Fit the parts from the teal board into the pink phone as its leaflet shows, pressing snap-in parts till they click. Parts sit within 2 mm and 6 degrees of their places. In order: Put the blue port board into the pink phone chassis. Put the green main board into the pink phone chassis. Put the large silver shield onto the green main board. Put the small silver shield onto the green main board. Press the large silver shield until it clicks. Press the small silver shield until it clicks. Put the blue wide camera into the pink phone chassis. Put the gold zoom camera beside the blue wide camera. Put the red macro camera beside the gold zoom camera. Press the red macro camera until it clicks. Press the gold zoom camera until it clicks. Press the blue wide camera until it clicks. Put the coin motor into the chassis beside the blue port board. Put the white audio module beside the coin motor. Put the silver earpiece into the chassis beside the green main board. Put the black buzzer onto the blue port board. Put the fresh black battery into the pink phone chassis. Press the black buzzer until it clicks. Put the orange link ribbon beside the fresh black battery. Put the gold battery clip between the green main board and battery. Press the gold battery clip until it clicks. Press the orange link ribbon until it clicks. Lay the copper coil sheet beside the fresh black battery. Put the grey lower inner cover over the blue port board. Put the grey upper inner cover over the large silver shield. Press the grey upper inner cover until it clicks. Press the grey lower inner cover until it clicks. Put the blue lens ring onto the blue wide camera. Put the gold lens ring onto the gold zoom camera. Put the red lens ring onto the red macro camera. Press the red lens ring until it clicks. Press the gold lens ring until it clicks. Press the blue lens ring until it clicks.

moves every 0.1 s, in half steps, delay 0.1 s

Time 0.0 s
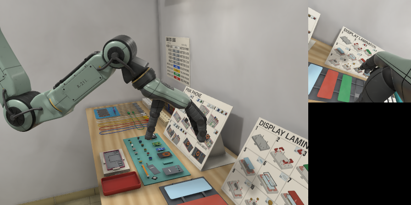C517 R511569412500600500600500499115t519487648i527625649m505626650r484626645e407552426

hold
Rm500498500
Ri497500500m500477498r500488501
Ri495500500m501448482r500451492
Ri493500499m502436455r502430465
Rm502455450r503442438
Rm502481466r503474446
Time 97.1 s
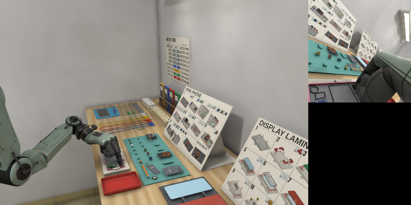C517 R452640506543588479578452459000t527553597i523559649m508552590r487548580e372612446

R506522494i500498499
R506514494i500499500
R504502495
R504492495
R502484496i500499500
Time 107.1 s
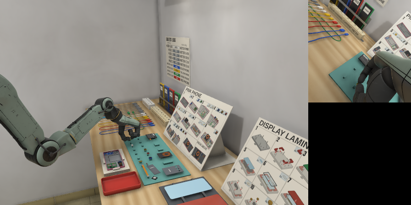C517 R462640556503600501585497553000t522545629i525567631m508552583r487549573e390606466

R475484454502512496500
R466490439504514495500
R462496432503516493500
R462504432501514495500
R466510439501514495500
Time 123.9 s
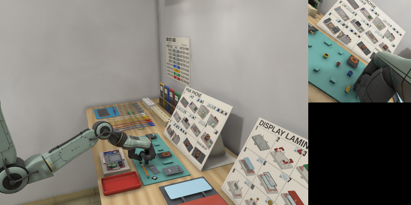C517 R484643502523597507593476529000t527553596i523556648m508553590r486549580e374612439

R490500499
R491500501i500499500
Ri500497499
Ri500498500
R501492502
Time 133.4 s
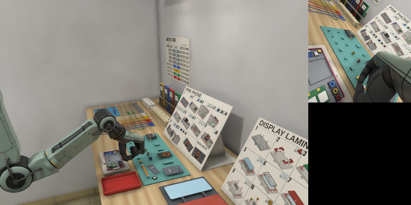C517 R469637499502600501566498575000t522545629i525565631m508552583r486550574e378612440

R470500492499464503500
R470500492499466503500
R470500492498466501500
R470502492500466500500
R470504492499466503500
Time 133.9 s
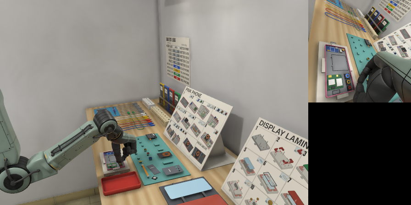C517 R460637497501600501537499593000t522545629i525565631m508552583r486550574e378612439

R470506492499464503500
R470506492499464503500
R470508492498466501500
R474510495498468501500
R479514496499470503500
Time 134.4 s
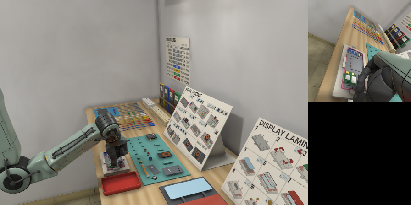C517 R451639495501600500504500600000t522545629i525565631m508552583r486550574e379612439

R486516497499474503500
R492516498498482501500
R497514499500490500500
R497508499
hold
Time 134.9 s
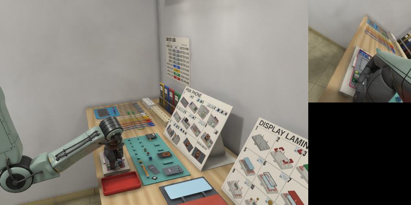C517 R449643494500600500486500599000t522545629i525565631m508552583r486550574e380612440

R500500500
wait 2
R500502500499502503500
R499504503498504504500
R501504502
R500504500
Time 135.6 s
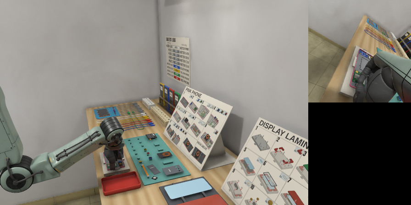C517 R448643495499600499488501599000t522545629i525565631m508552583r486550574e380612440

hold
hold
Rt501502499m500500499
Rt500501500i500499500m500500499
Rt500499500i500501500m500500501
Rm500500501
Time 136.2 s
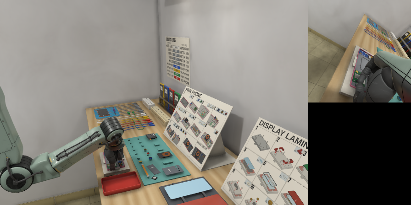C517 R448644494499600499488501599000t522545629i525565631m508552582r486550574e380612440

Rt500498500i500502500
hold
Rt500496500i499504500
Rt500496500i499504500
Rt500496500
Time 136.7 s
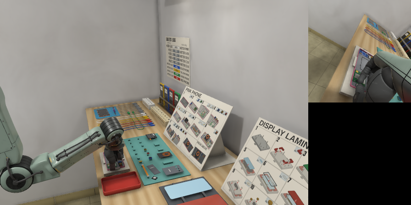C517 R448644494499600499488501599000t522543629i525567631m508552583r486550574e380612440

hold
Rt500498501
R500496500t500499501
R500490500
R503486501t500502500i500501500m500500502r500499502
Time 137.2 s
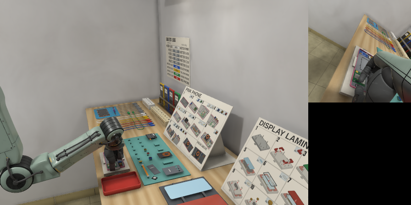C517 R448643494499600499488501599003t522539629i524570631m508552583r486550574e380612440

R504482500t500504500m500500503r500499504
R505480501i500500499m500499504r500499505
R505482501i500499500m500500503
R504488500t500501499i500499500m500500503
Rm500501502r500500501
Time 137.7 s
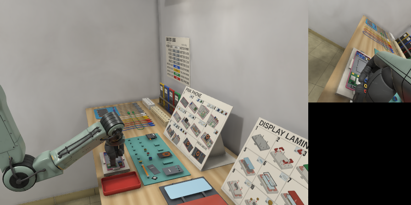C517 R450638495499600499488501599000t522543629i524570631m508552588r486548579e383612440

R500500500
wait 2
R500492500
R500484500
R500488500
R500496500
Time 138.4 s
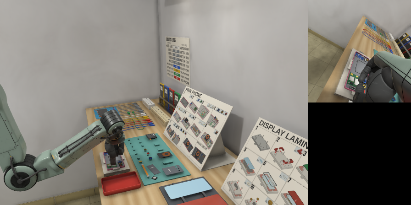C517 R450636495499600499488501599000t522543628i524570631m508552589r486548579e384611441

hold
hold
Rt501500500
Rt514504503i499508504m500499505r500500502
Rt540523499i498543512m498511535r500499519
Rt552542486i503580500m496561560r496530556
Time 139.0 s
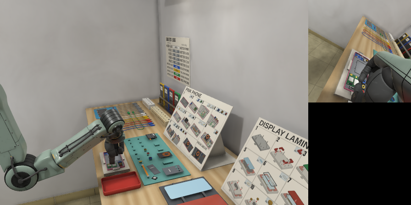C517 R450636495499600499488501599000t531546631i523576634m508552594r486548581e384611441

Rt541557470i506584481m498614536r492592554
Rt511558461i510554474m500610498r492616518
Rt492542469i509521483r496587483
Rt488520485i505505496
Rt492502501i499492508m500499500r500510490
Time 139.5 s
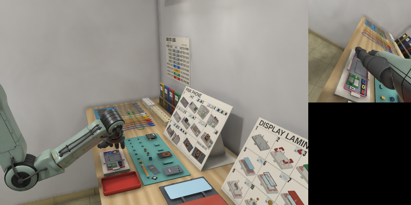C517 R450636495498600499488501599032t575621589i533669618m506675630r478665626e384611441

Rt496483512i490457530m499455520r501477514
Rt489466516i489419534m500398505r504415517
Rt476452510i493410519m502391462r508386476
Rt464450496i499432502m503431441r507415444
Rt472464493r504468446
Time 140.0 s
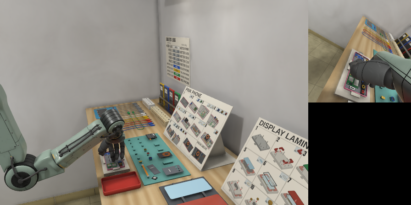C517 R450636495499600499488501599000t552582604i522579653m506561617r484561620e384611441

Rt483480496i501488497
Rt494495498m500499496r500500492
R501500502500502500500t498498499i501497499
R509498507503510501500t498498498i500498500
R516498511504520500500i500498500
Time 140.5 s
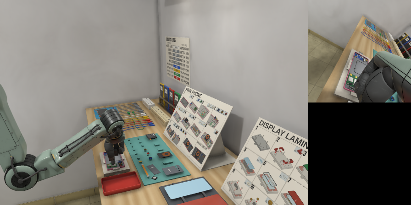C517 R450636495498600499490501599000t529554598i523559649m507552590r486548580e384611441

R523498514507528500500i500499500
R525496515509532499500
R526496517508534498500
R526498517508536498500
R524498516510536497500
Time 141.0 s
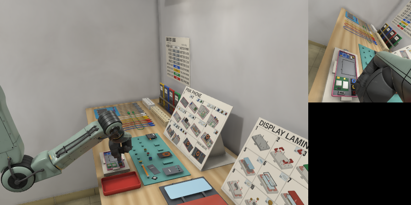C517 R457635499499600506518494598000t528553597i523557649m507552590r486548580e382612440

R521498515509536495500
R521496515507534496500
R520496514507534496500
R517500513508536493500
R514500512508536493500
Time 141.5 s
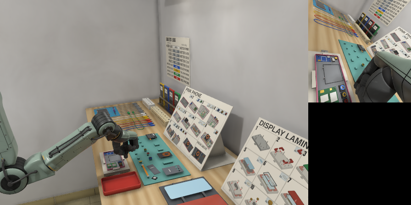C517 R463634504505599513549487586000t528553597i523557649m507552590r486548580e376612439

R512500509506534494500
R510500508506534494500
R506502506505536492500
R505502504505536492500
R499504503505534492500
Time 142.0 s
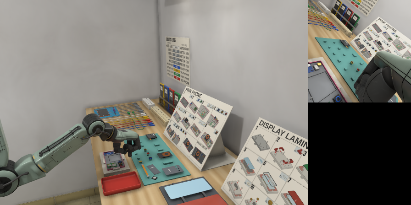C517 R467635506515598514574479563000t528553597i523557649m507552590r486548580e368613436

R498504501504534491500
R495504499504536491500
R491502496504534491500
R490502495502534492500
R487504494502534492500
